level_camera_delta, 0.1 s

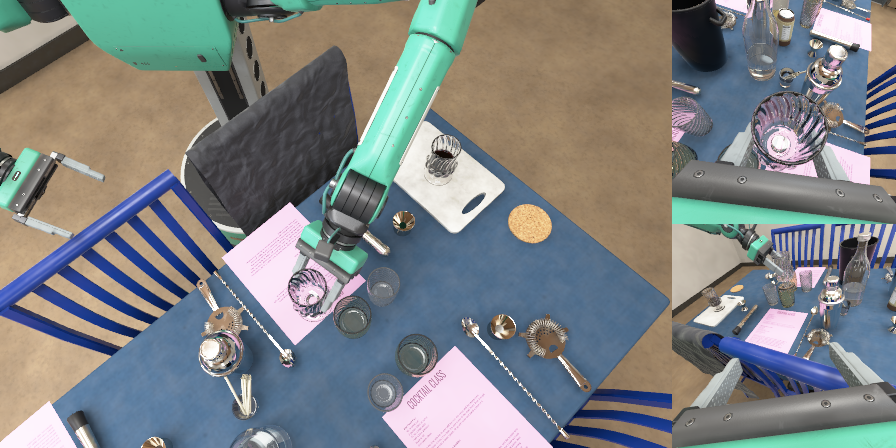R -513 695 345, 85 46 -26, -31 3 -95, 110. L -88 756 188, -43 71 -56, -79 0 61, 64. Camera 974, -5 92 39, 100 6 0

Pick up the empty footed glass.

R500500500500500500500 L469532518501506501490
